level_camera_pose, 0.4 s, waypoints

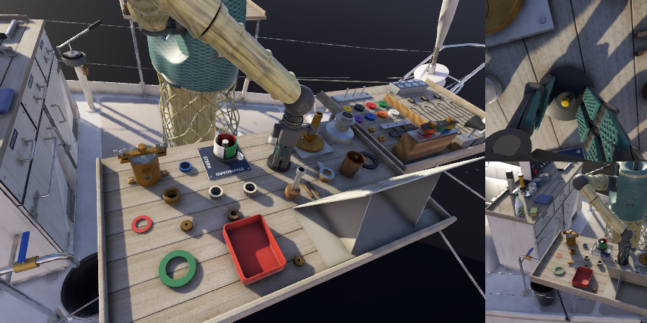R 206 597 623, 0 100 0, -15 0 -99, 44. Base. Camera 629, 9 71 70, 99 -12 0
R552649406500600500485500401044 B500500500

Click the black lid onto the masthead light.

R552649406500600500485500401000
